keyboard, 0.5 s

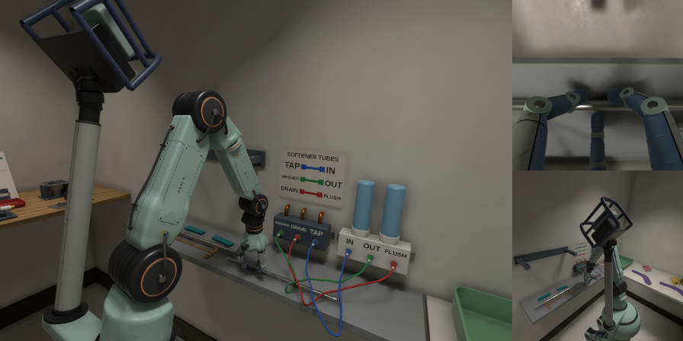R 16 513 815, 6 99 11, -49 -6 87, 30, tips 0 -23 146, 20 12 146, -20 12 147. Base. Camera 542, 1 19 98, 100 -4 0

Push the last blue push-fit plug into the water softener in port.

> f4
